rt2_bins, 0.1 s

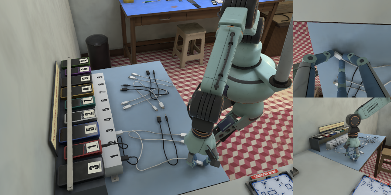R 398 469 20, -3 1 -100, 89 -46 -3, 19, tips 0 -31 147, 9 4 147, -9 4 147. Base. Camera 659 833 672, -18 -73 -66, -97 24 0

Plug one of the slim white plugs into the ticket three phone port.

0 129 128 130 134 140 127 241 128 134 126 122 124 123 134 124 123 128 128 128
